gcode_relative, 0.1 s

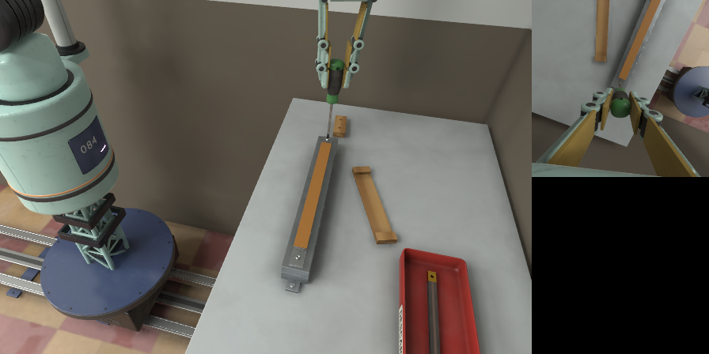R 765 97 223, 0 0 -100, -97 -26 0, 32. Camera 815 -641 600, -20 70 -68, 96 27 -1

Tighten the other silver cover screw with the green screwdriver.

G91 G1 X0.0 Y-0.5 Z-1.1 A0.0 B0.0 C3.4 S0.1
